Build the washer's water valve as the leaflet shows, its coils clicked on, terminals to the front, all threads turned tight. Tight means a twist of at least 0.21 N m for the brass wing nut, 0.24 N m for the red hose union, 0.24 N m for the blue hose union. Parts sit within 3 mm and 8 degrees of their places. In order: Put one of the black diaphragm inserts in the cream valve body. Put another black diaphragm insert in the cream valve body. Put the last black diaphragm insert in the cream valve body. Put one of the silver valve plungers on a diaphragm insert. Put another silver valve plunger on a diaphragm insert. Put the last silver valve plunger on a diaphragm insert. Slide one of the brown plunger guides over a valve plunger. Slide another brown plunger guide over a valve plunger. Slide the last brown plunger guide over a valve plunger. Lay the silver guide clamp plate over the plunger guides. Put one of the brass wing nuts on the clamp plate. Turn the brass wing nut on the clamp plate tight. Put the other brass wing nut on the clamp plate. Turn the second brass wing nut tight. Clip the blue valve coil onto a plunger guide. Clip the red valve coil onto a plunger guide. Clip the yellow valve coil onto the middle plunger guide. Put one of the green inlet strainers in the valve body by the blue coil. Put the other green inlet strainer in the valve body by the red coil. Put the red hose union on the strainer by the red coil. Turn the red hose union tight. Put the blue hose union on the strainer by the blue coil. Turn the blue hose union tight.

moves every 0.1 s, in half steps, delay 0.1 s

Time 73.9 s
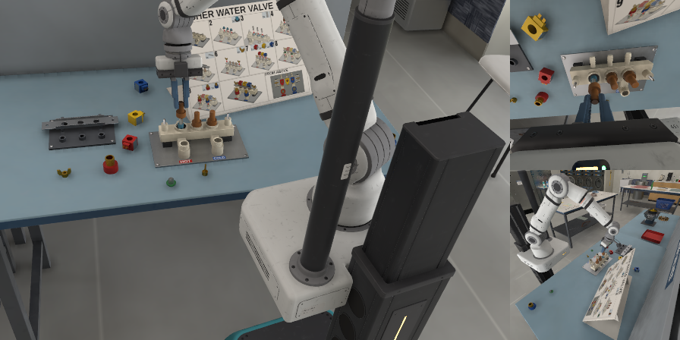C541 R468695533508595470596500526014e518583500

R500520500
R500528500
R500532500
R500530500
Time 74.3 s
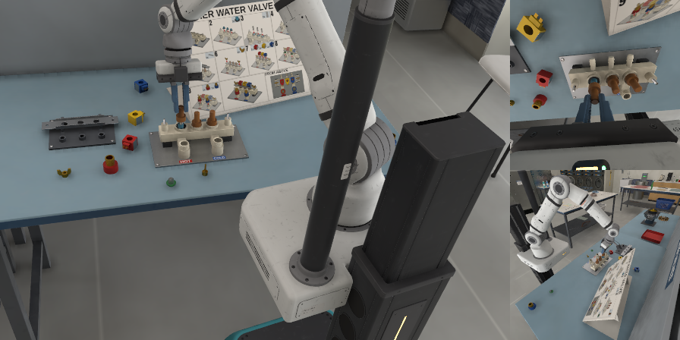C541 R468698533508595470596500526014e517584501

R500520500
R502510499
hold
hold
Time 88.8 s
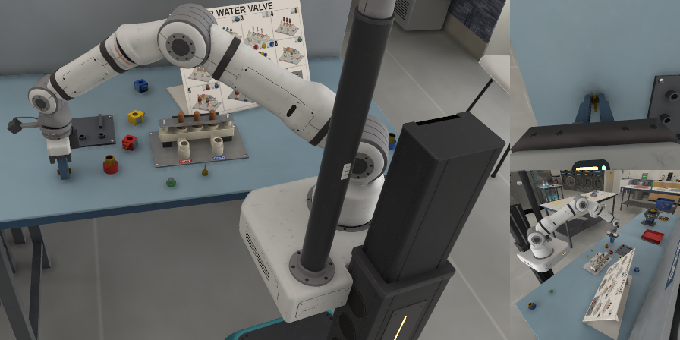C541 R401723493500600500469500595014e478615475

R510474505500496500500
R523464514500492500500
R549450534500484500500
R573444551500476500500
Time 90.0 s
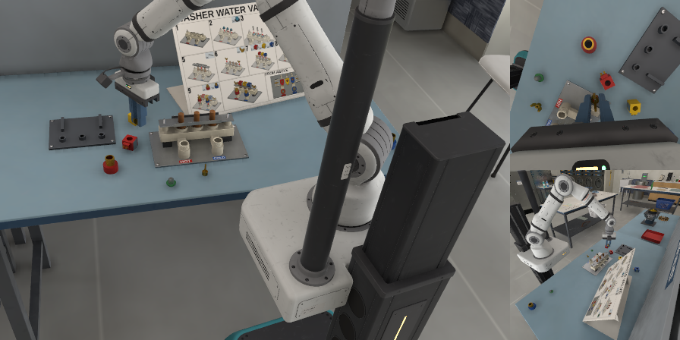C541 R445700523499600500421500561014e507584487

R562498544501464497500
R540506527501470497500
R518510515500480500500
R509510506500488500500
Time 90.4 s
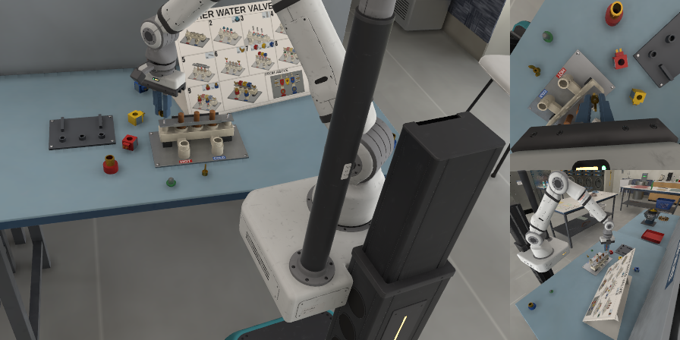C541 R457700532500600500408500539014e515580491

R504506502500494500500
hold
hold
hold
hold
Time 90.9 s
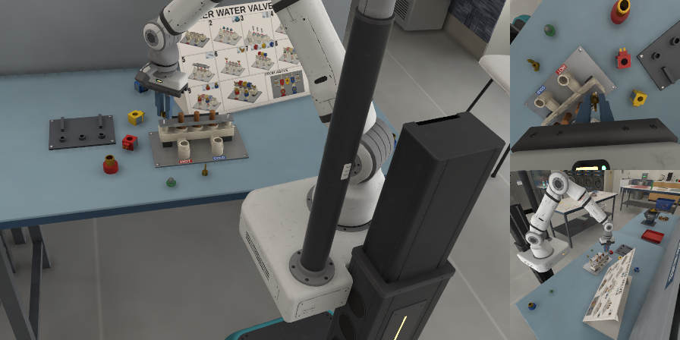C541 R457701532500600500407500537014e515580491

R499502498
R497506499
R497512499
R500514500
R500516500
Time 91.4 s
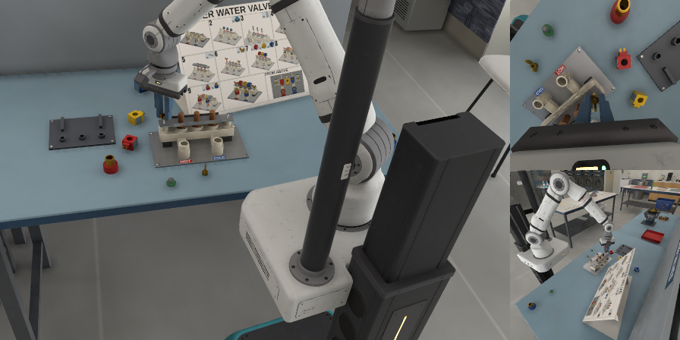C541 R457702532500600500407500537014e514581492

R500514500
R500510500
R502506499
R500502500
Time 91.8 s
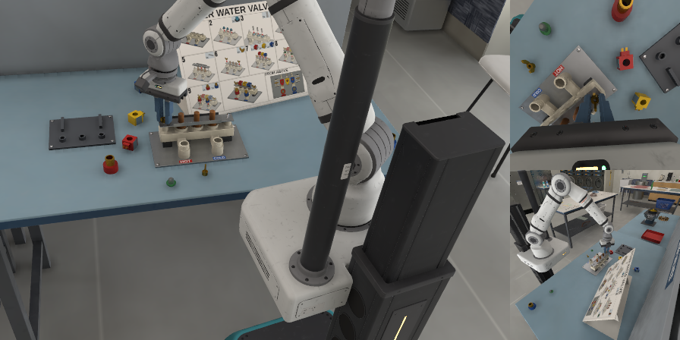C541 R457705532500600500407500537014e513582493

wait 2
R500502500500546500500
R500502500500594500500
R500502500500616500500
R502502499500618500500
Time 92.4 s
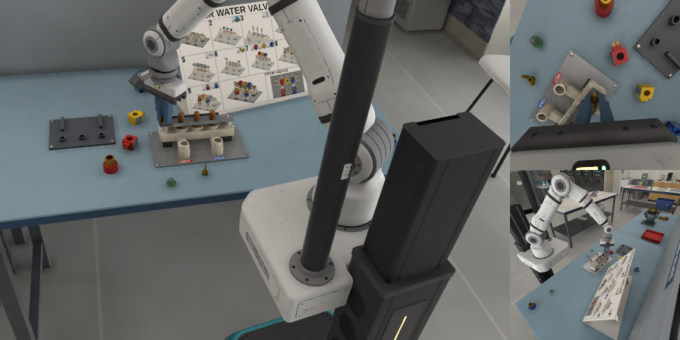C541 R457705532500600500423500563014e513582493

R502502499500618500500
R502502499500618500500
R502502499500620500500
R502502499498620501500
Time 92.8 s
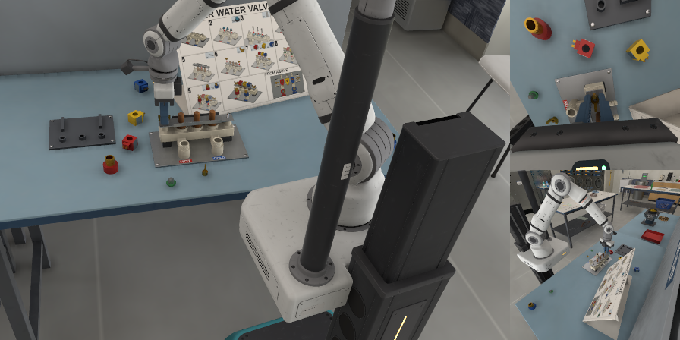C541 R457705532500600500494500600014e513582493

R502502499498618501500
R501502497500618500500
R501502497499618498500
R501502497497620499500
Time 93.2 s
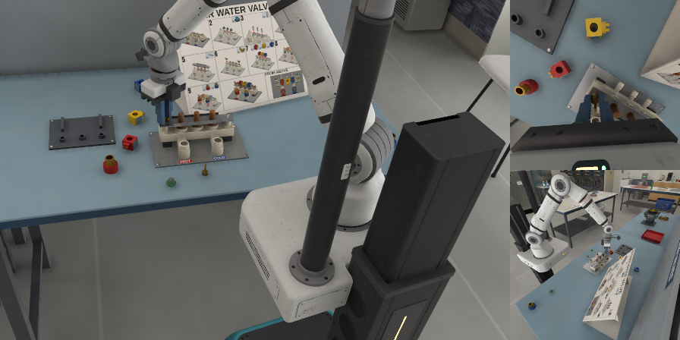C541 R457705532500600501571500571014e513582492

R501502497498620501500
R499502498498612501510
R499502498498572501500
hold
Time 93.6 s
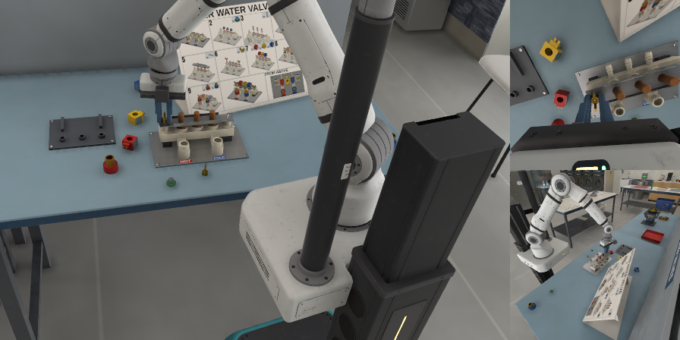C541 R457705532500600500600500496014e513582492

R500500500500506500500
hold
R500492500
R500484500500500500508
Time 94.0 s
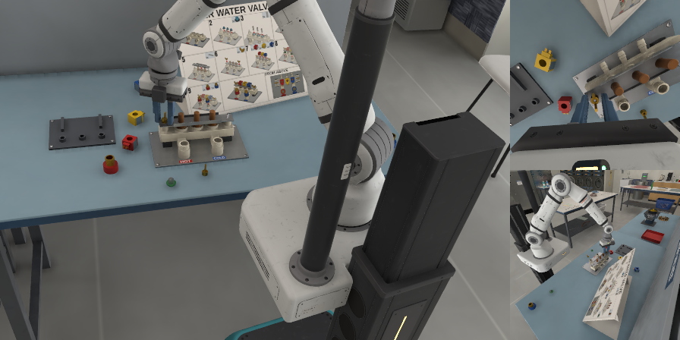C541 R457705532500600500599500483024e513582492

R500484500
R500490500
R500496500
hold
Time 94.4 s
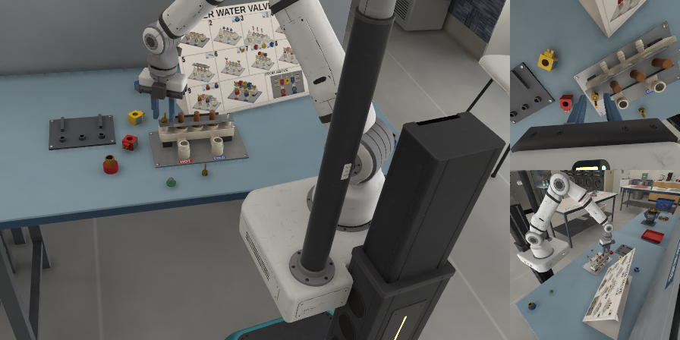C541 R457703532500600500599500483032e514581492

hold
hold
R486500485
R472500470
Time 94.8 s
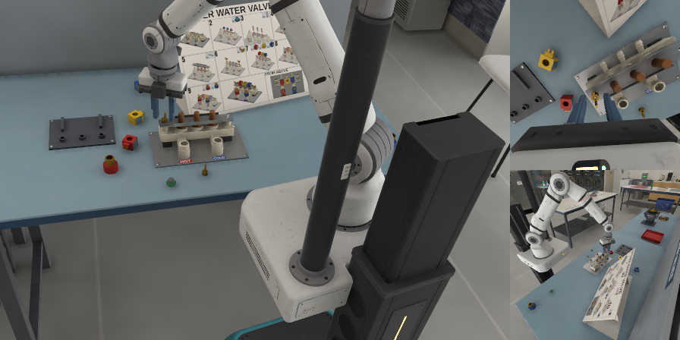C541 R456703531500600500599500483032e513581491

R462500476
R461500498
R467500523
R476500538
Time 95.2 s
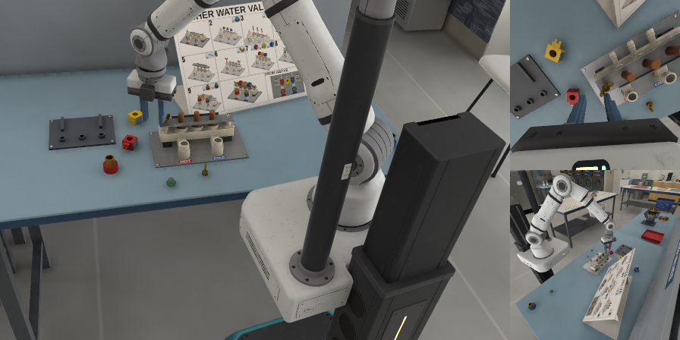C541 R450703529501600500599499483032e510583490

R498500546
R515498544
R532500530
R539500507
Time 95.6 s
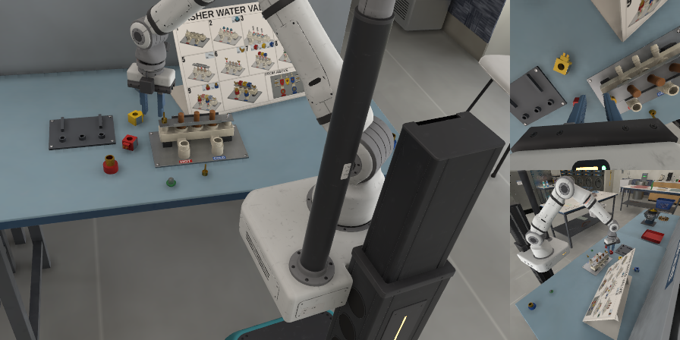C541 R451703537500600500599500483031e510585495

R536500483
R526500465
R505500455
R487500452
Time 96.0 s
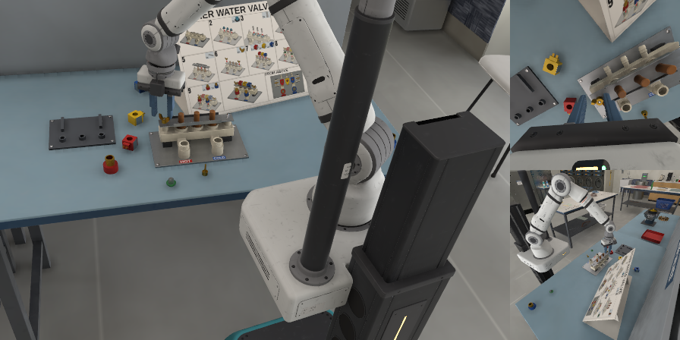C541 R456703533500600500599500483031e513582493

R470498467
R465498489
R466500514
R473500533
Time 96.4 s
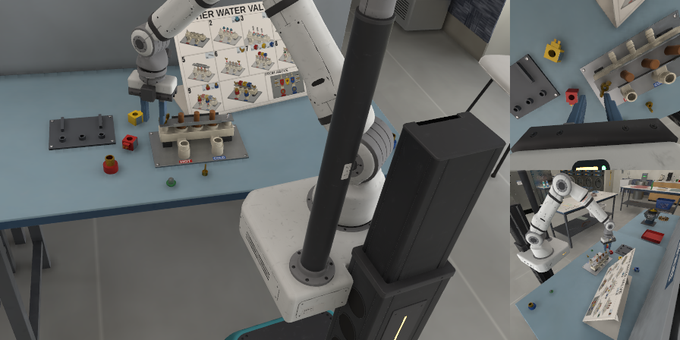C541 R449703529500600500599500483032e510584491

R490500546
R509500546
R528500534
R537500515
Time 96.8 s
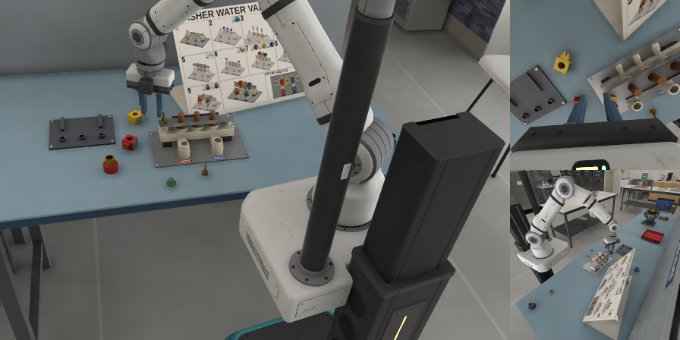C541 R449703536500600500599500483031e509586494

R536500490
R529500471
R513500457
R494500452
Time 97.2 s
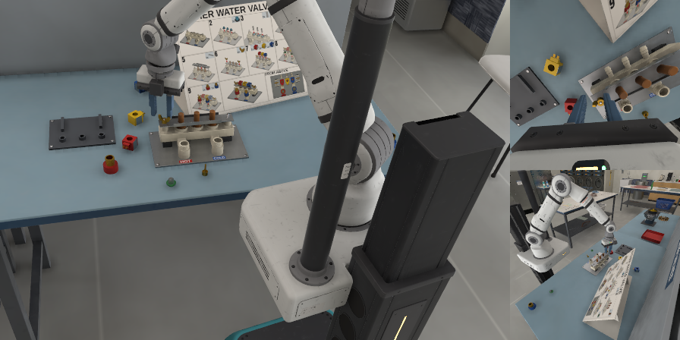C541 R456703534500600500599500483032e513583494

R474498462
R464498480
R464500506
R469500526
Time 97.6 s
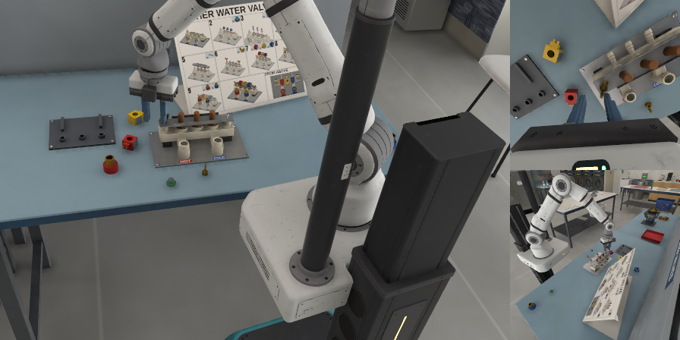C541 R451703528500600500599500483032e511582490

R486500542
R503500547
R522500540
R537500522
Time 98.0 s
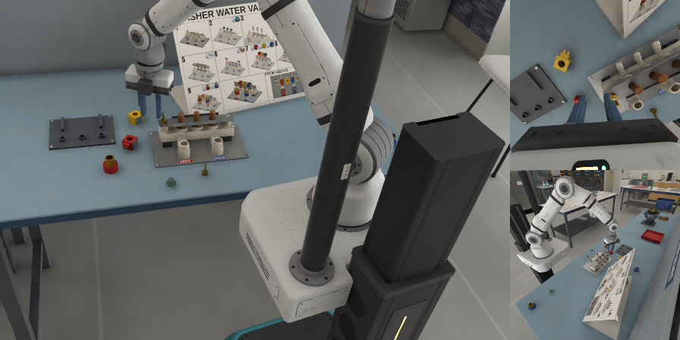C541 R449703536500600500599500483031e509586494

R539500495
R532500476
R517500459
R499498452
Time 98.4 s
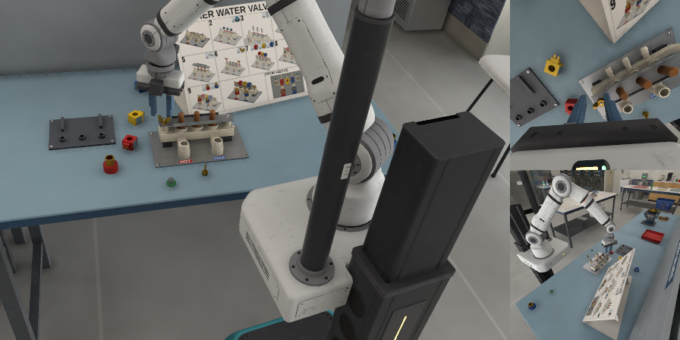C541 R455703535500600500599500483032e512583494

R480498456
R467500473
R463502501
R467500523
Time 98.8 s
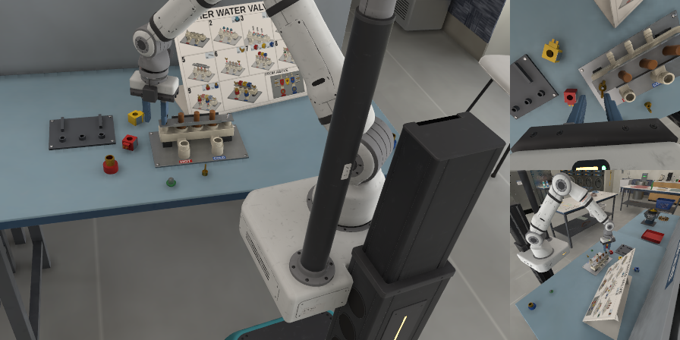C541 R450703528500600500599500483032e510583490

R482500539
R496498547
R502490534
R508482514
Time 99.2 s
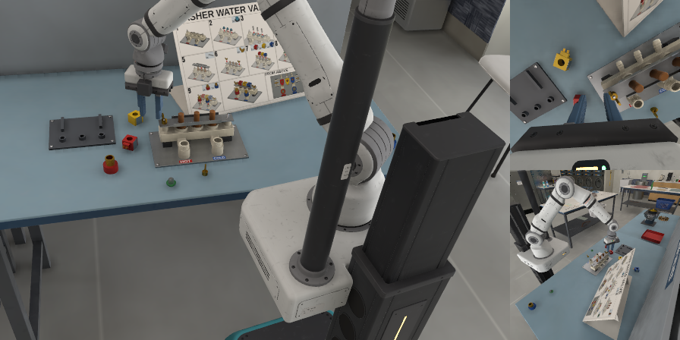C541 R448703536500600500599500483032e509586494

R533482485
R559490471
R551496476
hold
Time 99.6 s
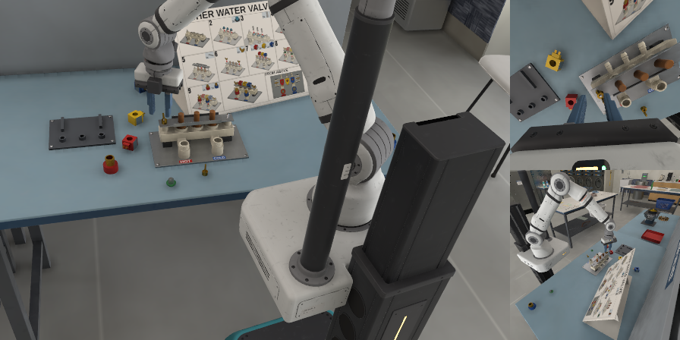C541 R456700532500600500599500483032e513581492

hold
hold
R502508499500492500494
R502520499500486500492
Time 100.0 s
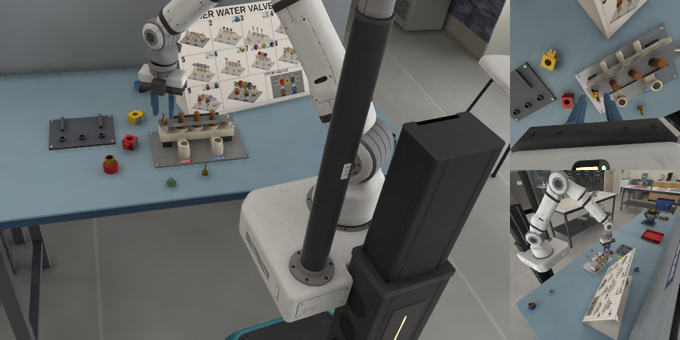C541 R457700532500600500599500483032e515580491

R500526500500484500500
R501522502500484500500
R500514500
R500508500500496500476
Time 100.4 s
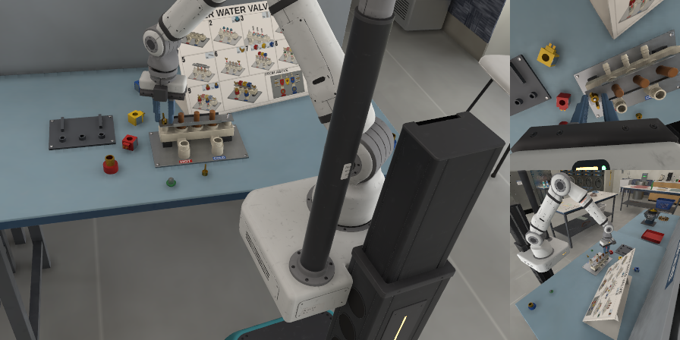C541 R457705532500600500600500495024e513582492

hold
hold
hold
R500500500500506500500
R500500500500538500500
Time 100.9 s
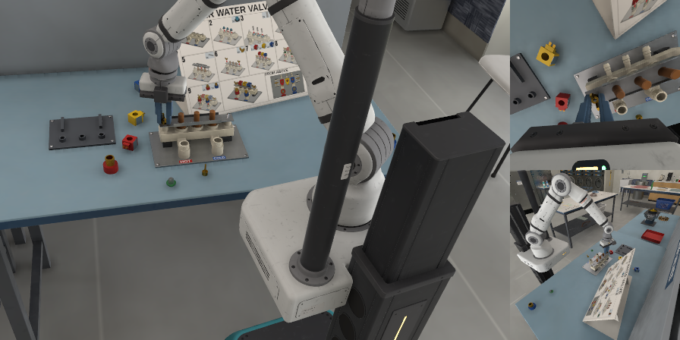C541 R457706532500600500600500495013e513582493

R500500500500574500500
R500500500500592500500
R500500500500596500500
R500500500500596500500
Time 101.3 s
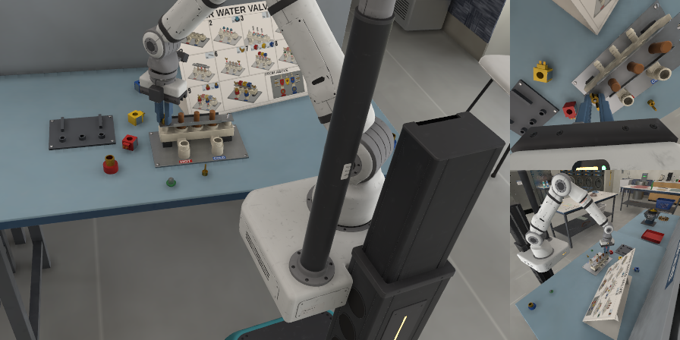C541 R457706532500600500585500447013e512582493

R500500500500596500500
R502500499500596500500
R502500499500590500500
R502500499500560500500
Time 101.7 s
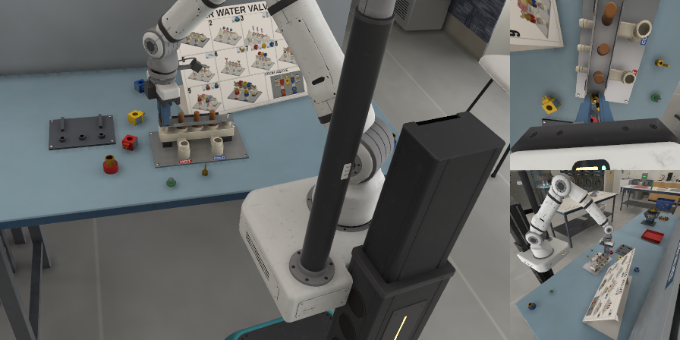C541 R457706532500600500541500409013e512582493

hold
hold
hold
R502500499498504501511
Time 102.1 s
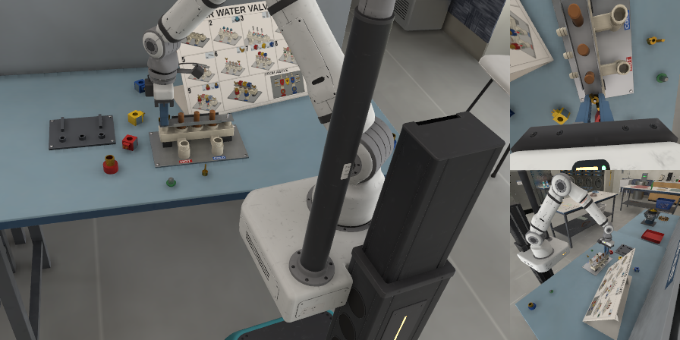C541 R457706532500600500517500401013e512582493

hold
R502500499500502500500
hold
hold
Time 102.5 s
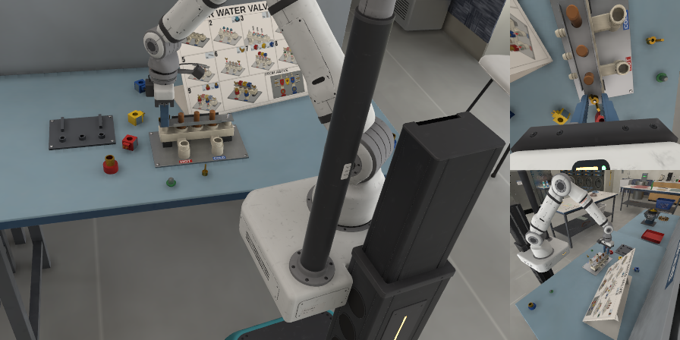C541 R457706532500600500515500401024e513582493

hold
R498496501
R500490500
R500480500
R500468500
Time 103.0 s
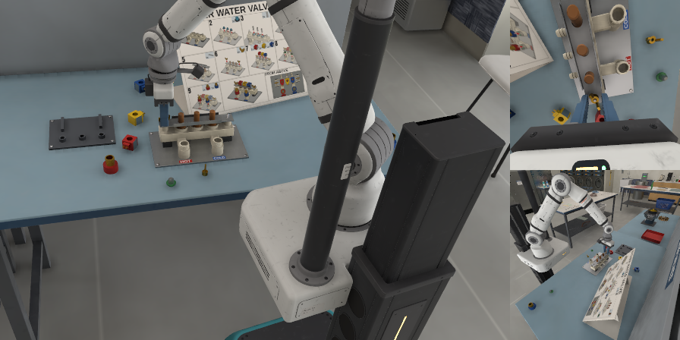C541 R457705532500600500515500401024e513581492

R506462494500494500500
R516460483500484500500
R536470464500466500508
R563486438500446500500
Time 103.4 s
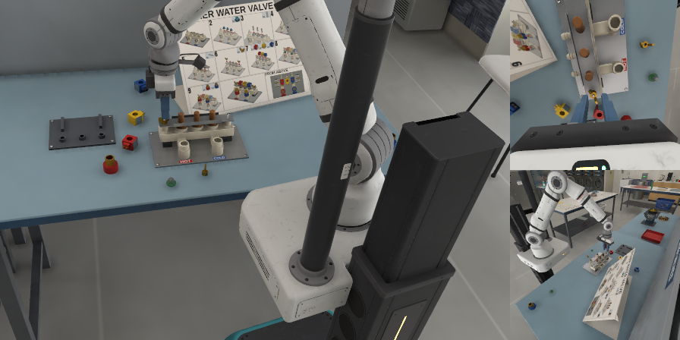C541 R459697530500600500523500403024e519576488

R584510418500426500500
R592532409500414500500
R588550414499410498500
R578562424499408498500
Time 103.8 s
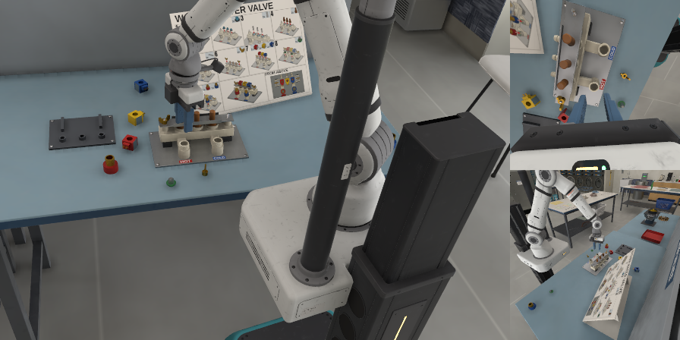C541 R474699515499600500564501423032e526571481

R559562443499410498500
R536552466500418500500
R517536485500434500500
R506522494500454500500
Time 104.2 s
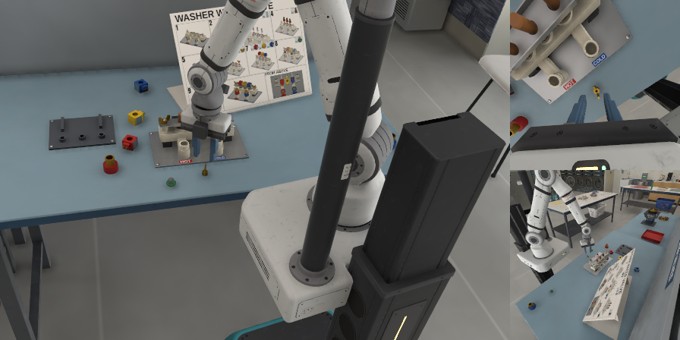C541 R486711503500600500597500475032e525571480

R501510497500474500500
R500504500500490500500
hold
hold
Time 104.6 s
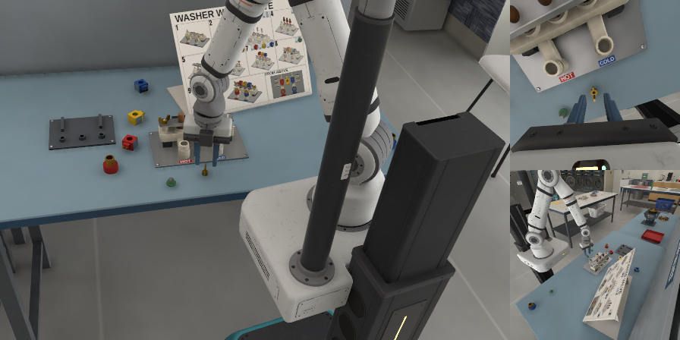C541 R487714502500600500600500498032e523572481

hold
hold
R497512499500498500500
R496526500
R496536500
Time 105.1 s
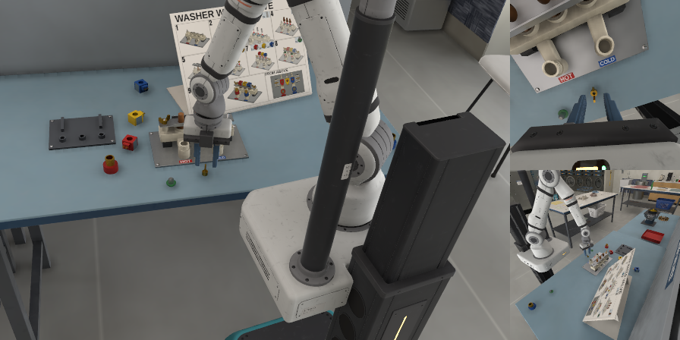C541 R486716502500600500600500498032e522572481

R497534502
R500526500
R500516500
hold
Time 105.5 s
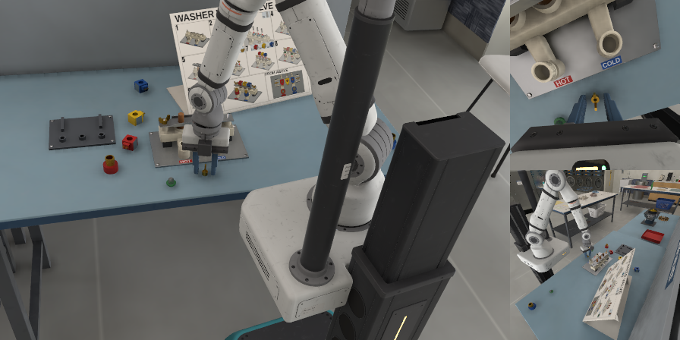C541 R486722502500600500600500498032e516577485

hold
R500500500500500500468
hold
hold
hold
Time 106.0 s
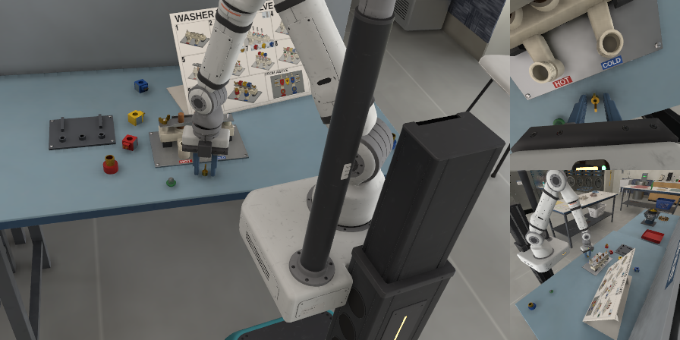C541 R486723502500600500600500498026e516577485

hold
hold
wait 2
R500494500
R500486500500496500500
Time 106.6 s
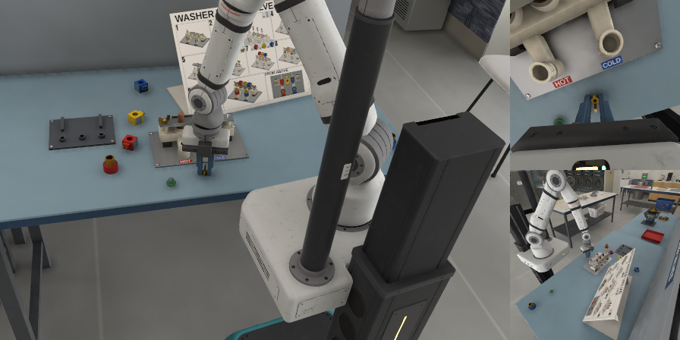C541 R486723502500600500600500498014e516577485

R502468503500476500500
R505452511500450500500
R510434531500420500500
R516424553502398499500
